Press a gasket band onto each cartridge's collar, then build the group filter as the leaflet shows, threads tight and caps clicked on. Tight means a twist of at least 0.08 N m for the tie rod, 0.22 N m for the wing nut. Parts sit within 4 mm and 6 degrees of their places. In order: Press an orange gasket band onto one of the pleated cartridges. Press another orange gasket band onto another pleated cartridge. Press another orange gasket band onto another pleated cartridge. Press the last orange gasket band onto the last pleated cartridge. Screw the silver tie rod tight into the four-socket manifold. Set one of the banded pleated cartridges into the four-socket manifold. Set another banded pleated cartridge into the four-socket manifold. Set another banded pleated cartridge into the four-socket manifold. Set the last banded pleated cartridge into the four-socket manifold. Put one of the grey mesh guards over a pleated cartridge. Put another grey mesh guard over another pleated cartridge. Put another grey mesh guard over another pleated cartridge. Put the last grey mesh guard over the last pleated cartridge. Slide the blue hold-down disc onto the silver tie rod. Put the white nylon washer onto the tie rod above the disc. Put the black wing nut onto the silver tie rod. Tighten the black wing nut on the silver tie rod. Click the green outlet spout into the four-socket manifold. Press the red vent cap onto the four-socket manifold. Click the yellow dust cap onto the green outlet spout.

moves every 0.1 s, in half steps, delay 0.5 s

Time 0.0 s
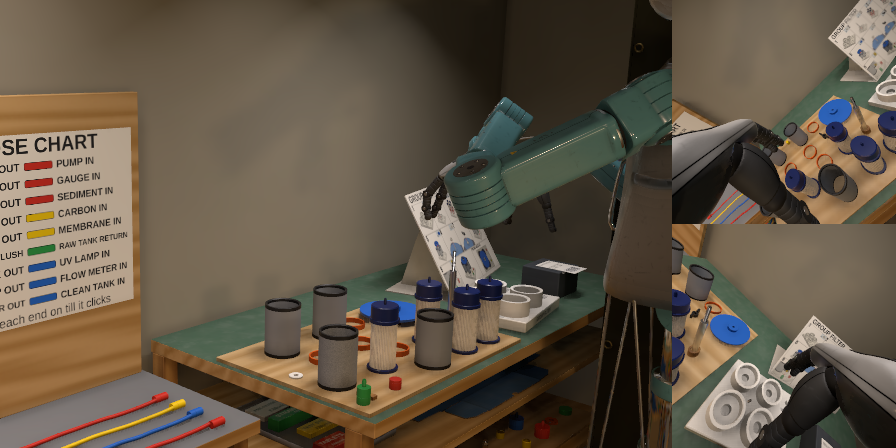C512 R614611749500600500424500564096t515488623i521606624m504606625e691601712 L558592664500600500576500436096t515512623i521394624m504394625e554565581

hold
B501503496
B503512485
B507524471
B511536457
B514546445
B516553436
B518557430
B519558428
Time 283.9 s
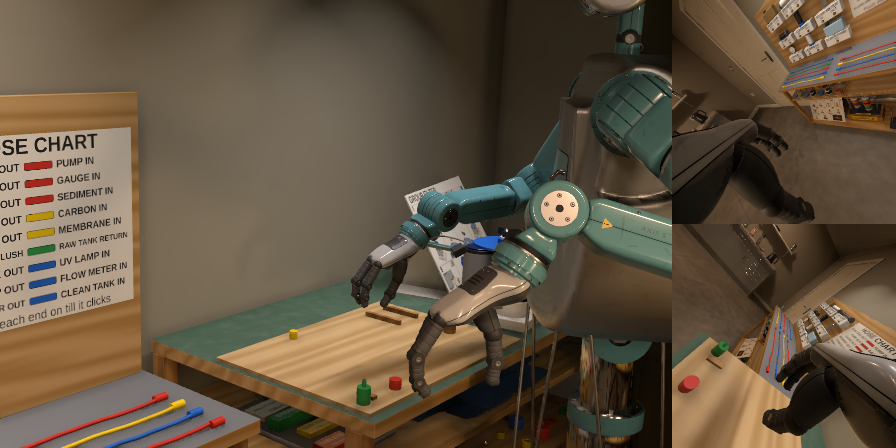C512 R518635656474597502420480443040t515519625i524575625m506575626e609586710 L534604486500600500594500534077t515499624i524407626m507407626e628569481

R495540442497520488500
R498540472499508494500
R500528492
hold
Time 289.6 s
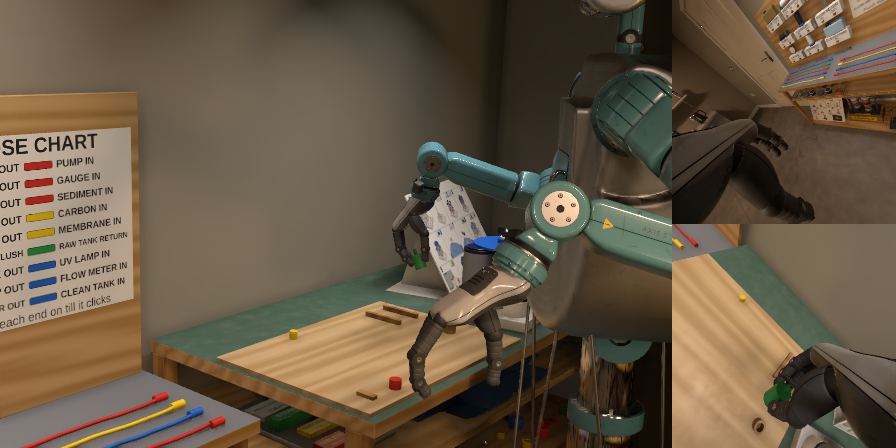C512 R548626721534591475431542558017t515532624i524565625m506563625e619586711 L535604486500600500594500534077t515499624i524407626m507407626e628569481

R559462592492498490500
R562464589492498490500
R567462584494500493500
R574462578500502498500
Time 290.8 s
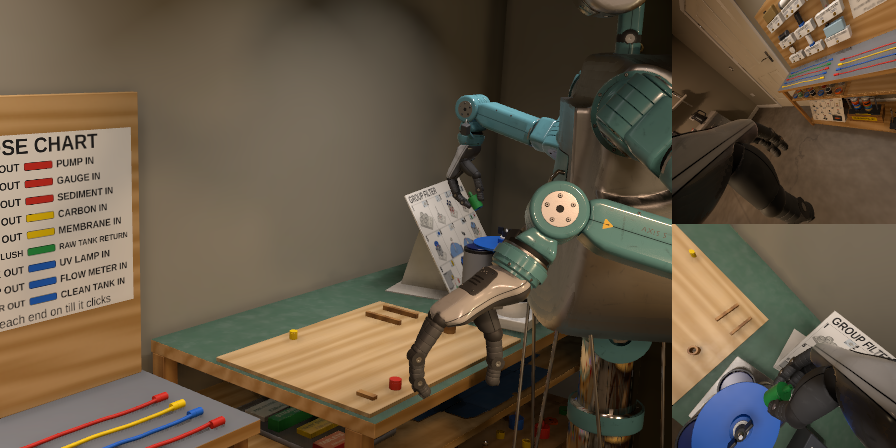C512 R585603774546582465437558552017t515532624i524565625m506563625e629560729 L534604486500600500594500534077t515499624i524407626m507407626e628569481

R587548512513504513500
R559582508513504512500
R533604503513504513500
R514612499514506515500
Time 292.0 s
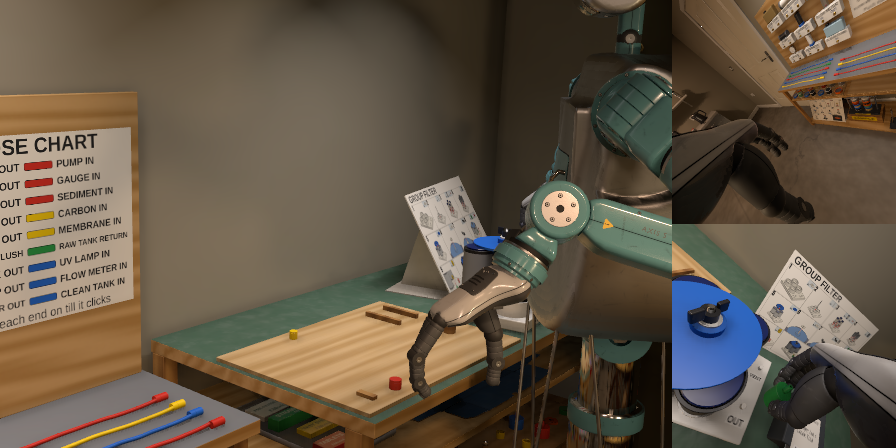C512 R629627786513599489431517570017t515532624i524565625m506563625e649584706 L535604486500600500594500534077t515499624i524407626m507407626e628569481

hold
hold
hold
hold
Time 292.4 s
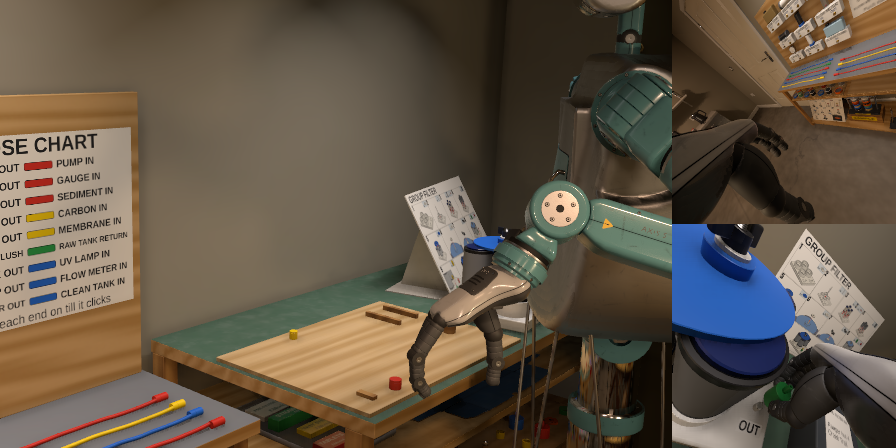C512 R629650786502600499432502573017t514532624i524565625m506563625e645589701 L535604486500600500594500534077t515499624i524407626m507407626e628569481

hold
hold
R502510498501500506500
R503522495502500508500
R503526495501500506500
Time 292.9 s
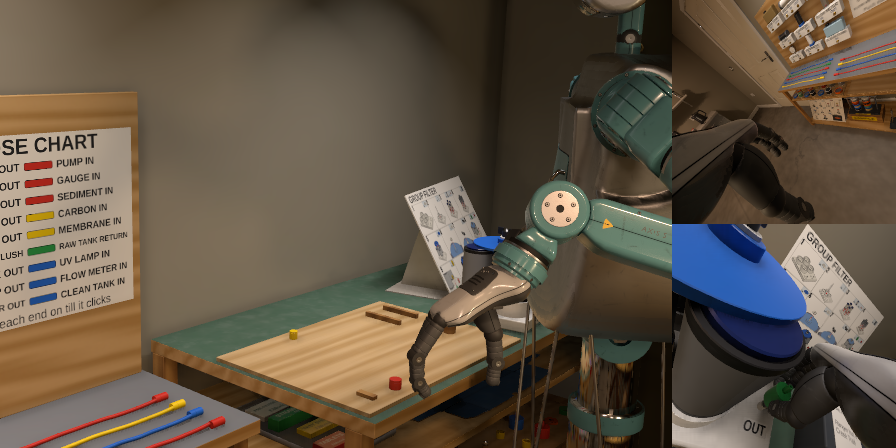C512 R629653786501600500433500574017t514532624i524565625m506563625e644590701 L535604486500600500594500534077t515499624i524407626m507407626e628569481

R500522498
R500522500
R502530498
R502538498
R501546496t504527490i498487496
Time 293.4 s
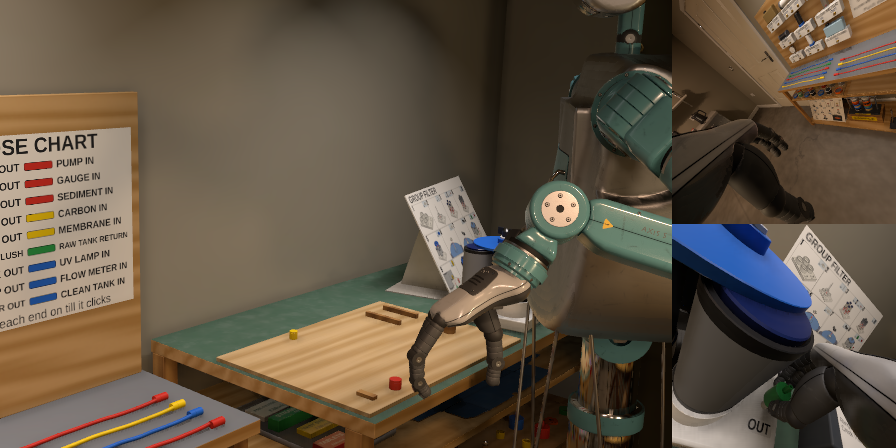C512 R630656785497600501433497574017t514532624i524565625m506563625e644590701 L535604486500600500594500534077t515499624i524407626m507407626e628569481

R503542495
hold
hold
hold
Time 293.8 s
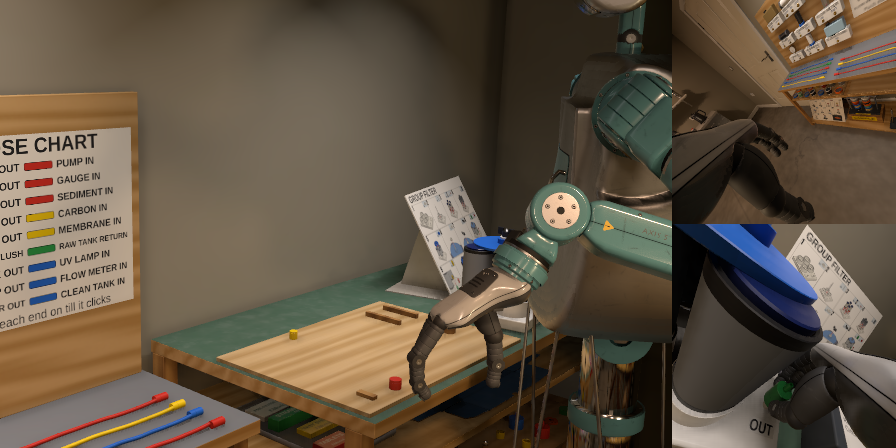C512 R629657786496600502433496574017t515532623i524565625m506563625e643589702 L535605485500600501594500534077t515499624i524407626m507407626e628569481

R503522493
R501512494
R501504496
R501494496
R499484496
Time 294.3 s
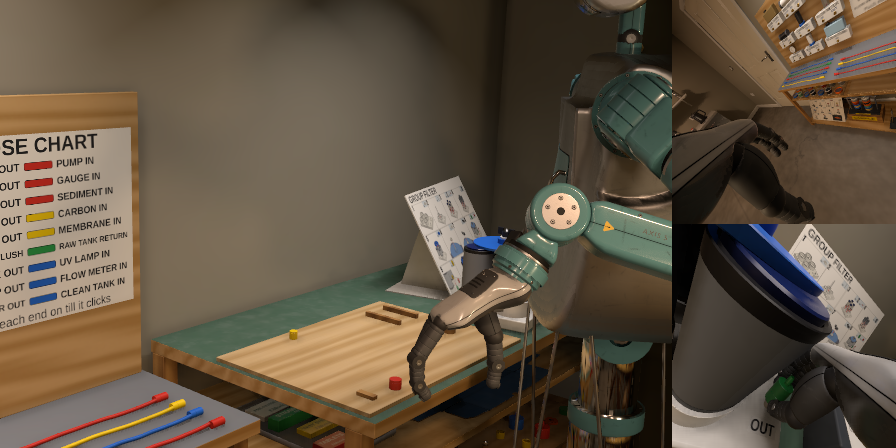C512 R629659786496600502433496574017t516532623i525566625m506563625e642588704 L535605485500600501594500534077t515499624i524407626m507407626e628569481

R500476500t502524491i497487496m500488495
R500474500t501519493i498490497m500491496
R500476500
R500486500
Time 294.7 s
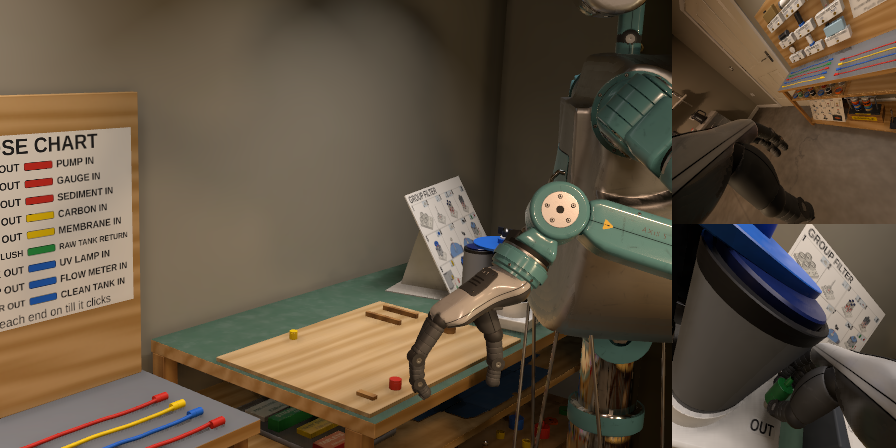C512 R629658786497600501433497574017t516532624i525566625m506563625e643589703 L535604486500600500594500534077t515499624i524407626m507407626e628569481

hold
hold
hold
hold
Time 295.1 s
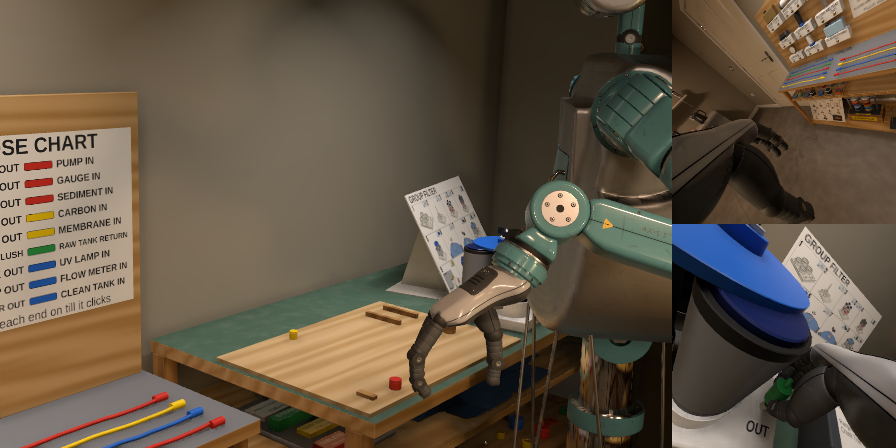C512 R629654786497600501433497574017t516532624i524566625m506562625e644590701 L535604486500600500594500534077t515499624i524407626m507407626e628569481

R500508502t501516495i498493498m500493497
R500516502t501512496i499494498m500495498
R498520502t500510497i499495499
R498520502t500509498i499496499m500496499
R500518500t500508498m500497499
R500512500t500507498i499497499
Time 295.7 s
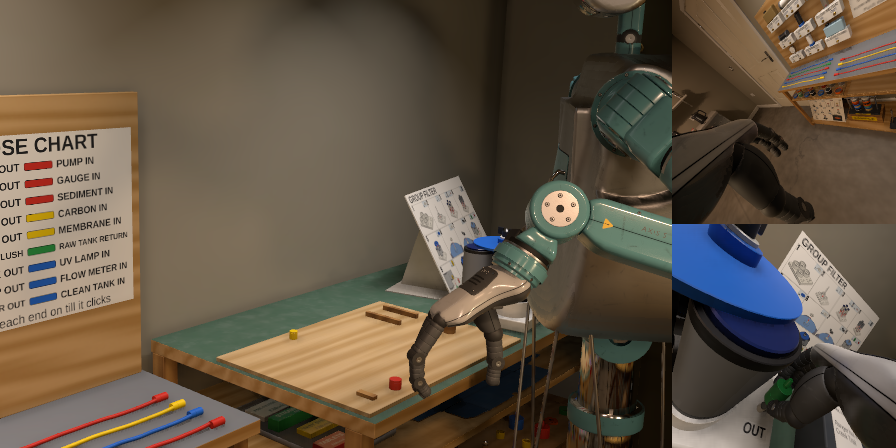C512 R629653786497600501433497574017t516531624i524565625m506562625e645590701 L535604486500600500594500534077t515499624i524407626m507407626e628569481

R500510500
R500508500m500497499
R502506500t501506499
R504506499i499497500
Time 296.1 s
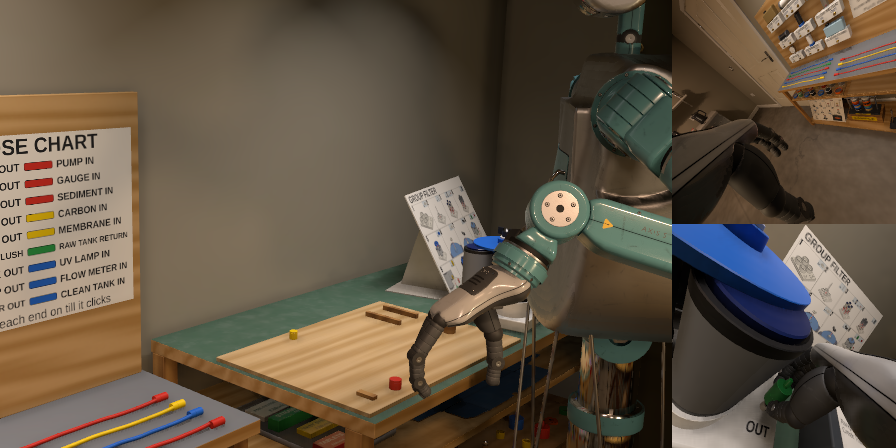C512 R629656786496600501433497574019t516530624i525566625m506563625e644589702 L535604486500600500594500534077t515499624i524407626m507407626e628569481

R506508499t501507499
R505508497t500508498
R505510497
R503510497
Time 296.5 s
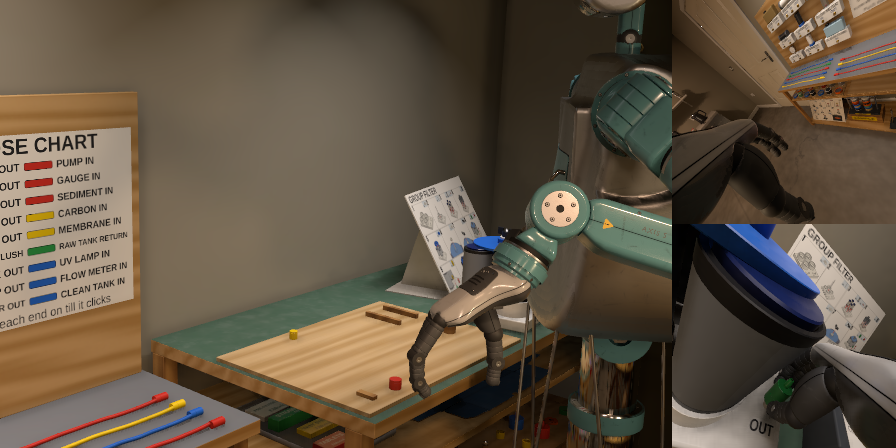C512 R629658786497600501433497574019t516530624i524566625m506563625e643589703 L535604486500600500594500534077t515499624i524407626m507407626e628569481

hold
hold
hold
hold
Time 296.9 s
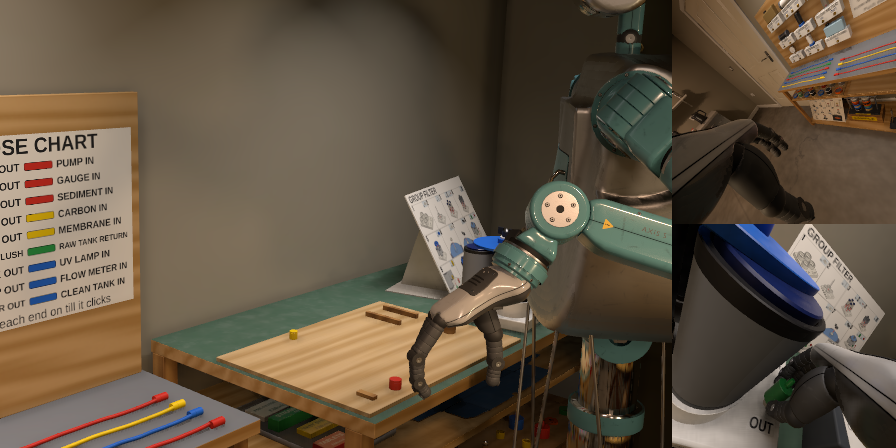C512 R630659786497600501433497574019t517530624i524567626m506563625e643589703 L535604486500600500594500534077t515499624i524407626m507407626e628569481

hold
R500502498t499504499i500498499m500498499
Rt501500500i500499500m500499500
R500500498t500499500i500501500m500501500
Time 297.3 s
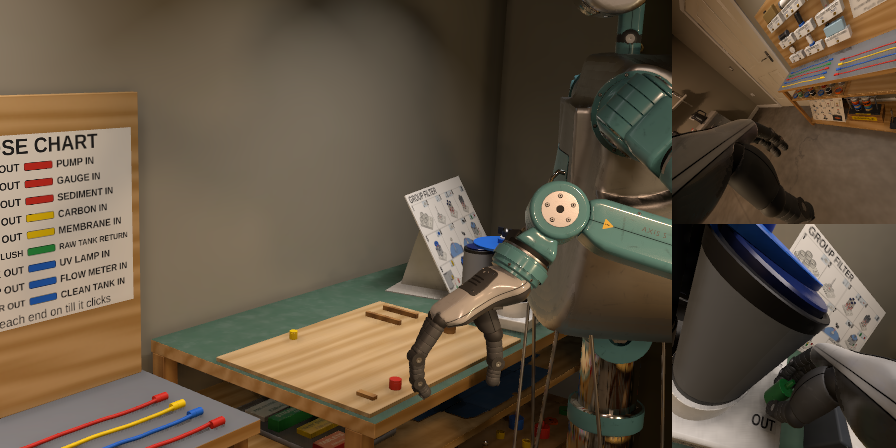C512 R630660786497600501433497574019t517531624i524566626m506563625e643589704 L535604486500600500594500534077t515499624i524407626m507407626e628569481

Rt500498500i500502500m500502500
Rt500498500i500503500m500503500
R500500500t500497500i500503500m500503500
Rt500496500m500504500
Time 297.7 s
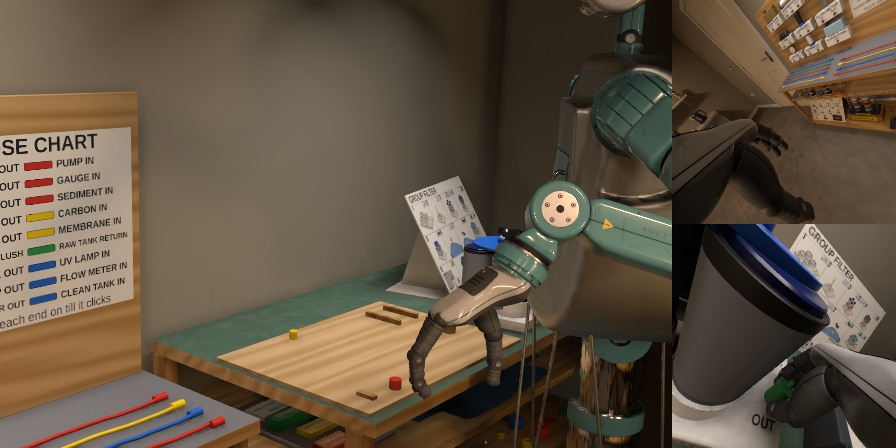C512 R630660786497600501433497574019t517530624i524566626m506563625e643589703 L535604486500600500594500534077t515499624i524407626m507407626e628569481

Rt499497500
Ri499500500
Ri500499500m500501500
hold
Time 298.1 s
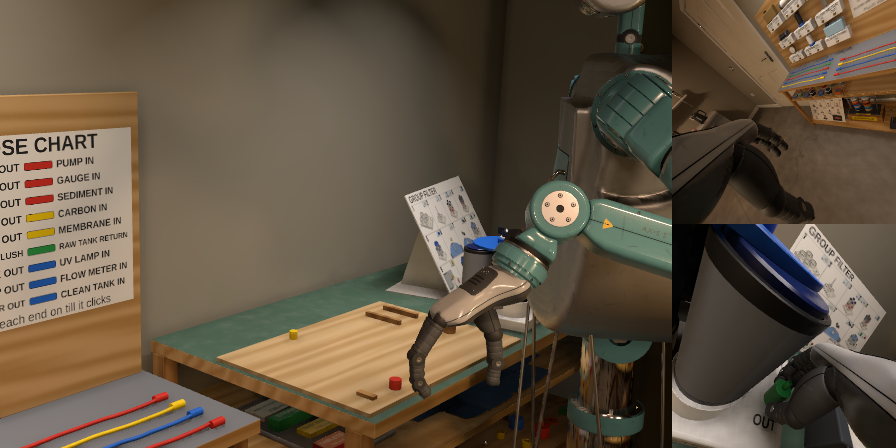C512 R630660786497600501433497574023t517529624i524568626m506565625e643589703 L535604486500600500594500534077t515499624i524407626m507407626e628569481

hold
Rt499505500i500493500m500495500
R500498498m500491500
Rt499505500i500493500m500495500
Rt500500499i500498499m500495500
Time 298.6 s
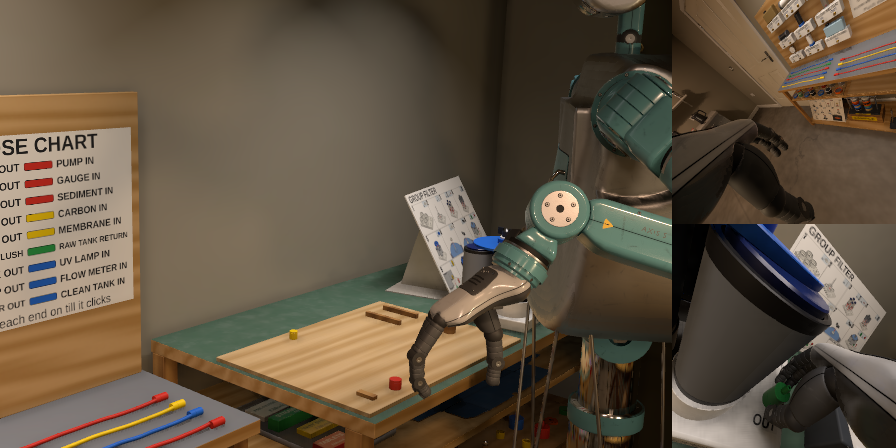C512 R630660786497600501433497574030t516525624i524570626m506569625e643589703 L535604486500600500594500534077t515499624i524407626m507407626e628569481

Rt501506498i499495498m500498499
Rt502517495i498490497m499493497
Rt503527491i497486496m499489495
Rt503528490i497485495m499489495
Ri497484495m500488495
